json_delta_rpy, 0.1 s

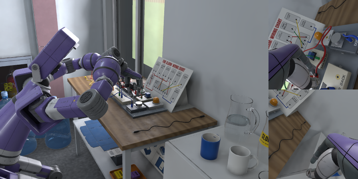R 518 -275 1067, 0 -26 -97, 100 0 0, 7, tips 15 32 124, 16 62 126, 6 44 75, -10 40 66. L 653 171 940, 16 32 -93, -88 48 1, 1, tips 15 -35 124, 17 -57 126, 6 -45 63, -10 -43 56. Base. Camera -12 -1344 1552, 41 84 -36, 90 -44 1

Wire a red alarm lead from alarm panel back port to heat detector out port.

{"left": {"position": {"x": 0.2, "y": 0.6, "z": 3.1}, "rotation": {"roll": -3.5, "pitch": 1.7, "yaw": 0.1}, "grip": 0.00}}
